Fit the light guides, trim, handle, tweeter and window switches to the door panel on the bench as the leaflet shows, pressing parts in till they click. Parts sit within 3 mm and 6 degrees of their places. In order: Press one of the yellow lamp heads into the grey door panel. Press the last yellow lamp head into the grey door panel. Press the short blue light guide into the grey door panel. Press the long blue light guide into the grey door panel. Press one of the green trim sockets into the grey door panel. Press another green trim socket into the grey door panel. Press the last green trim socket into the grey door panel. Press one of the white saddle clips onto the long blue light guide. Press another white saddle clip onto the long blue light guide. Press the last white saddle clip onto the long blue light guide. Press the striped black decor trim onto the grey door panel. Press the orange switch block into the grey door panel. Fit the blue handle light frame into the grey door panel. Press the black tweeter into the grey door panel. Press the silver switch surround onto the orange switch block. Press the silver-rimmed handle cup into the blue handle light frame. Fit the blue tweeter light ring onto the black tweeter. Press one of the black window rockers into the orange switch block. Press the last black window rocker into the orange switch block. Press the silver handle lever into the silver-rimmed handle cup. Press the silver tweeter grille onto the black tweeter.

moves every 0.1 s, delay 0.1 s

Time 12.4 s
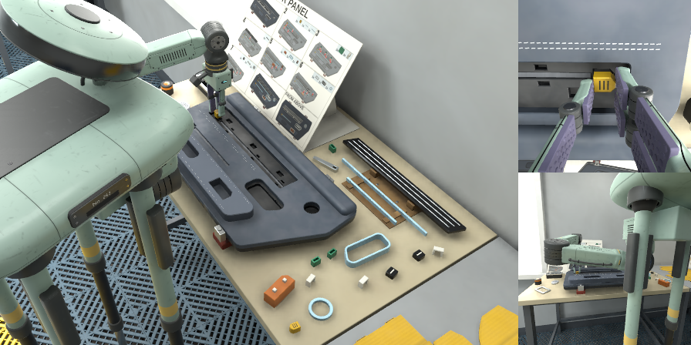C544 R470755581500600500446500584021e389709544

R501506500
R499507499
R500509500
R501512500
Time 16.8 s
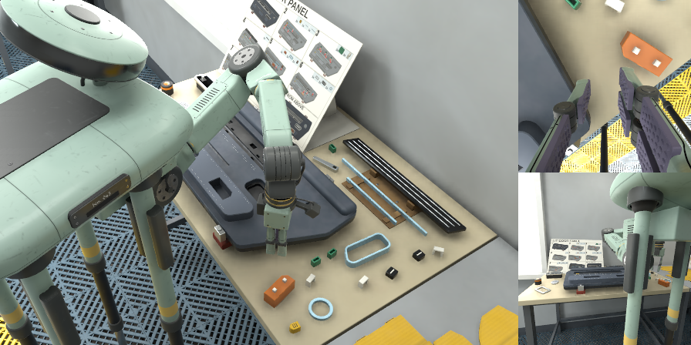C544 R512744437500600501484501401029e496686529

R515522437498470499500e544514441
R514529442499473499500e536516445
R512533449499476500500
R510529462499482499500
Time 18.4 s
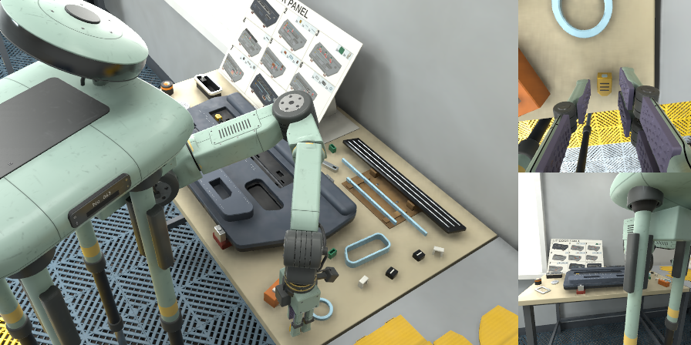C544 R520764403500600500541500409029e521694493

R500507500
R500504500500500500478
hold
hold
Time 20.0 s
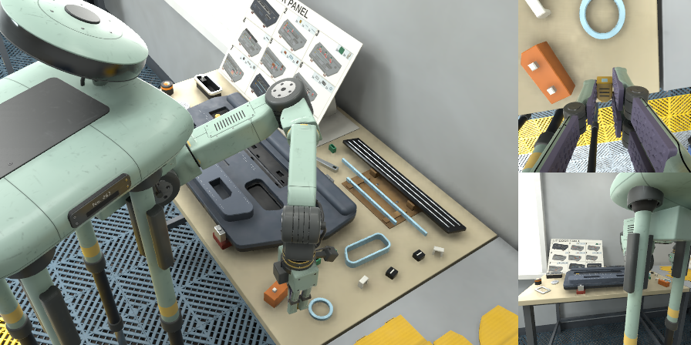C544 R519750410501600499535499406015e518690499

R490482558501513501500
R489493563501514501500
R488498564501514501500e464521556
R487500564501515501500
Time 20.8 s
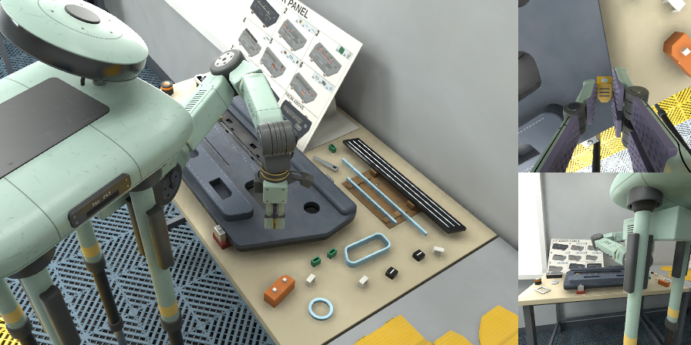C544 R508743461501600499495499400015e483698544

R482501561501514501500e417496527
R481501560501514500500e415497518
R479500561501514500500e414500510
R478500559501514500500e418501501
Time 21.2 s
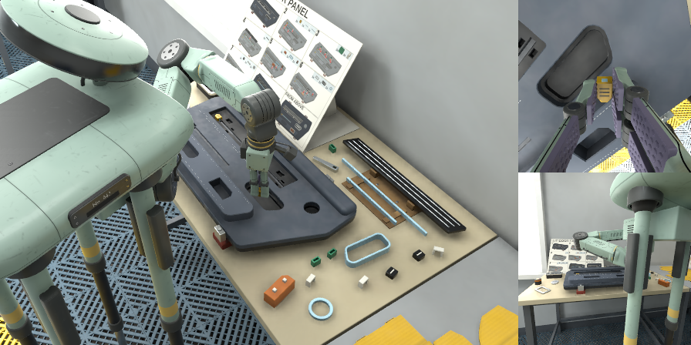C544 R500743487501600499475500403015e448698556

R476500560501515501500e419499493
R475500559501515501500e424498486
R474500558501514500500e431497479
R472501558501514500500e436494474
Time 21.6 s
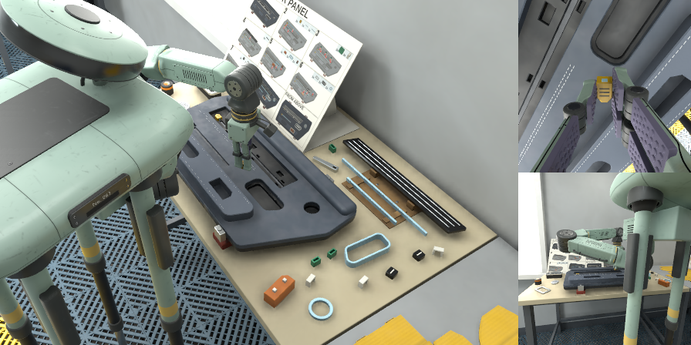C544 R490743512500600500455500411015e414699553

R470500557501514500500e445497473
R469500555501514500500e454498473
R467500555501514500500e459497472
R464500554501514501500e465498474
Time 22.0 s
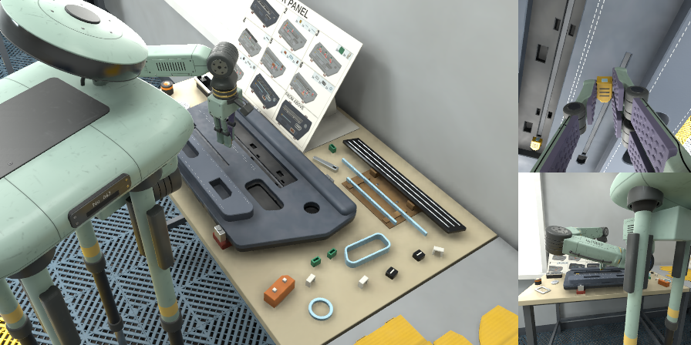C544 R477743536501600499437500422015e389698542

R462500552501514501500e472498476
R462501548501514500500e475497476
R462501545501513500500e479503481
R466501537501511500500e485505486
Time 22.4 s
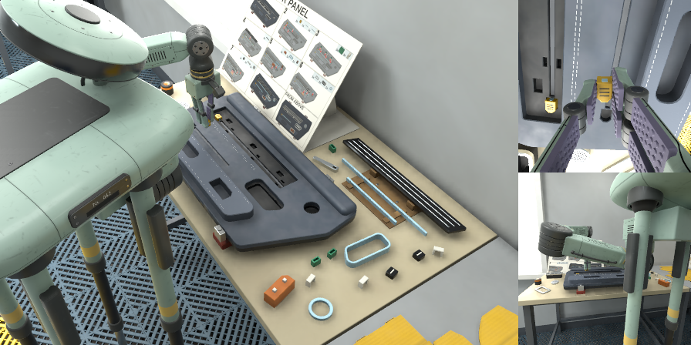C544 R460743557501600500423500437015e376698531

R473503528501509501500e489496487
R482508518501506501500e494493490
R491516510e497500496
R497519504
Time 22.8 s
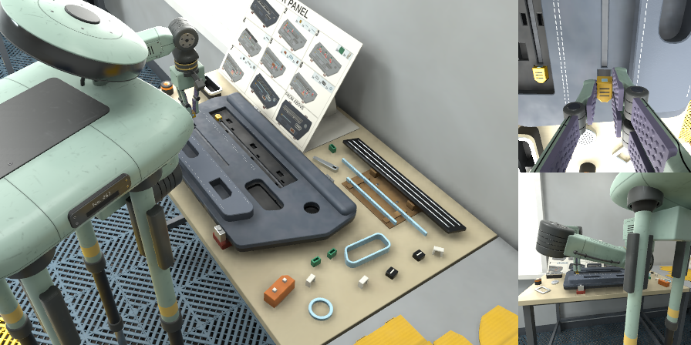C544 R450745567500600500416500446015e371697526

R500516501
R500510500
hold
hold
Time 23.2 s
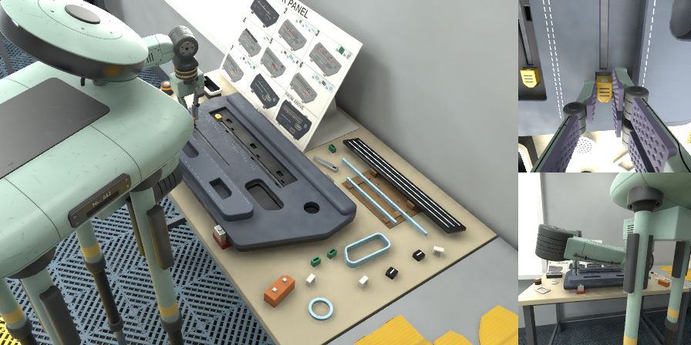C544 R450751568500600500416500446015e370700526

hold
R501503500499501500500
R502505500
R501506500
R500506500
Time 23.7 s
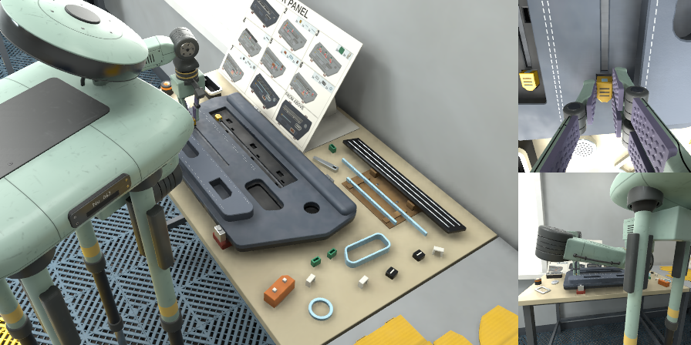C544 R450753568500600499416500446015e370701526

R500507500
R501508500
R500510500
R500512500
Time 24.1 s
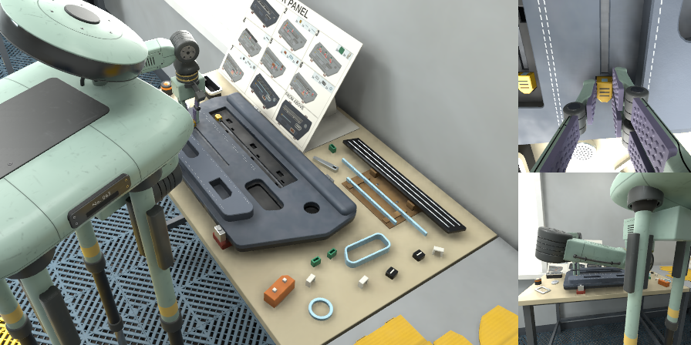C544 R450755568500600500416500446015e370702526

hold
hold
R500504500
R500501500
R500500500
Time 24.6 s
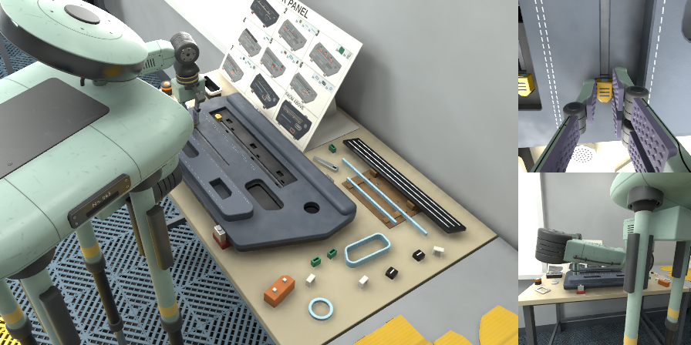C544 R450756568500600500416500446015e370702526

hold
hold
R501500500500500500510
R501500500500500500509
R500500500
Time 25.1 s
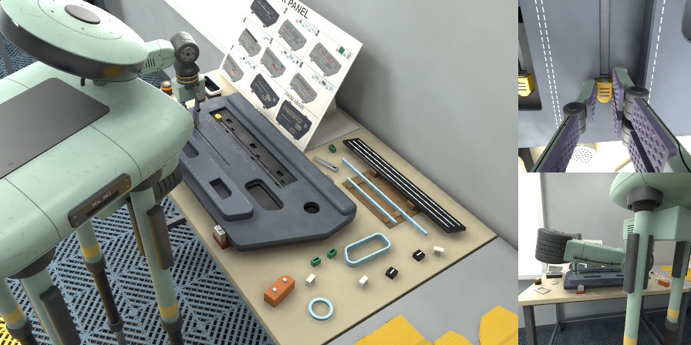C544 R450756568500600500416500446017e370702526

hold
R500496500
R500488500
R500480500500500500494
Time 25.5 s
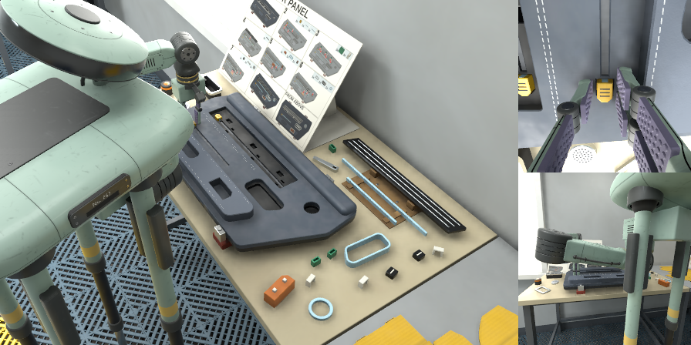C544 R450755568500600500416500446024e370702526

R500475499
R504479497
R512489494
R522497489
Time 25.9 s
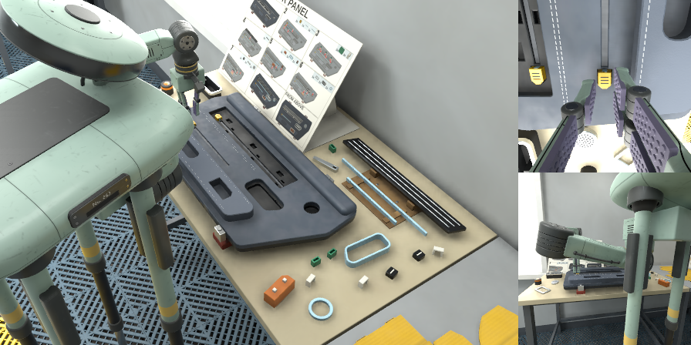C544 R451746567500600500416500446018e371698526

R533500482
R542500477
R549500473
R552500471
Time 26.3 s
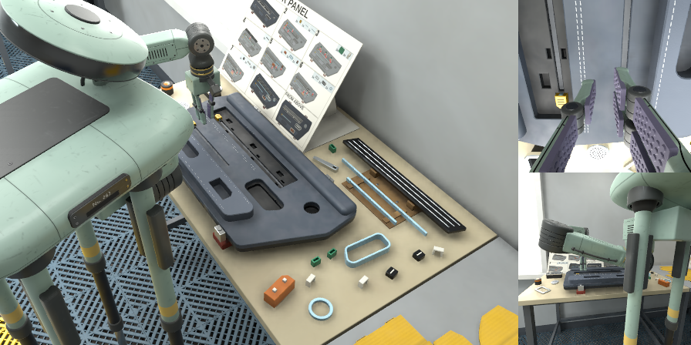C544 R464745560500600500416500446018e379694532

R553500470
R553500470
R554500469e551494524
R553500470e554504525
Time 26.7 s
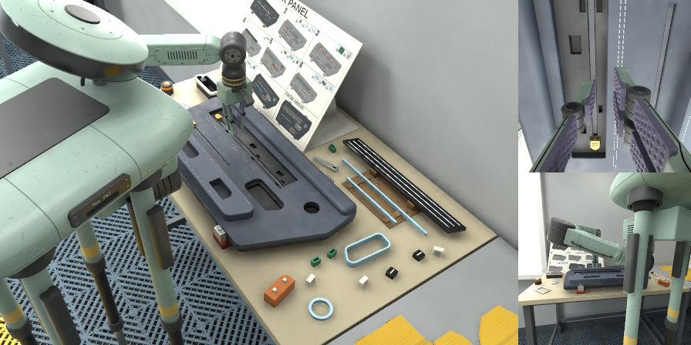C544 R486745548500600500416499446018e397689543

R554500471e557503521
R553501471
R553500470
R554499470e563508509
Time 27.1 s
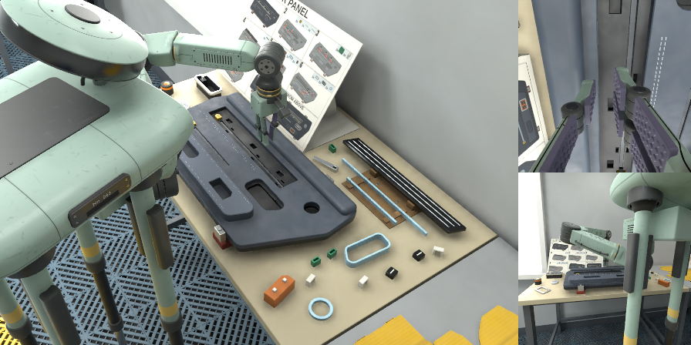C544 R509746535499600500416499446018e421688552

R554500470e564511505
R554501470e562504498
R554500471
R554499471
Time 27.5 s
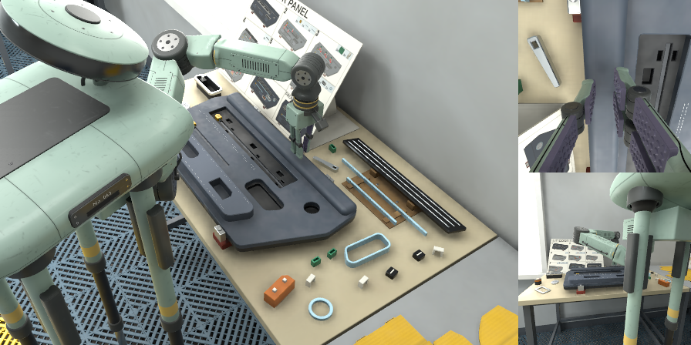C544 R532746523499600499416499446018e448690554

R553500471
R554501470
R552503472
R549508474
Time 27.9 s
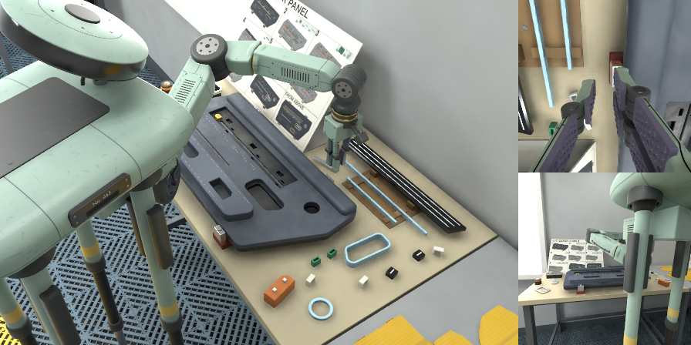C544 R555746510499600499416499446018e473689546

R541517478
R532526483
R521531490
R511528496
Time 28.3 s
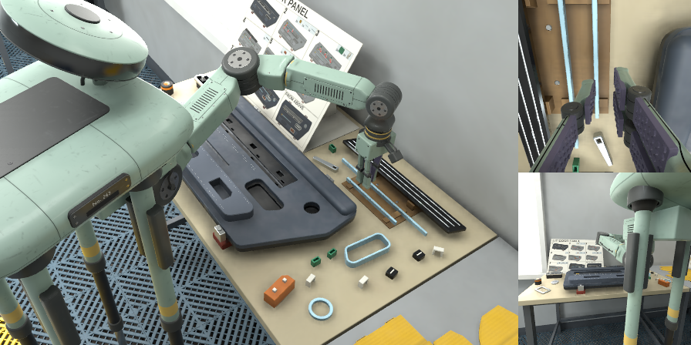C544 R573752500499600499416499446018e491694537

R504520500
R501511501
hold
hold
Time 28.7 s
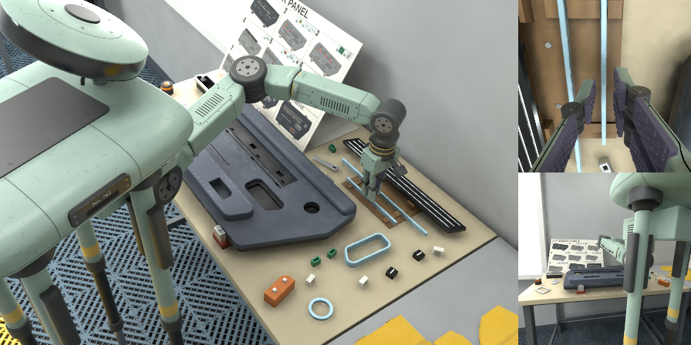C544 R576761499500600500416500446018e494698536

R500500500
hold
R500502500
R500506501
R500510502
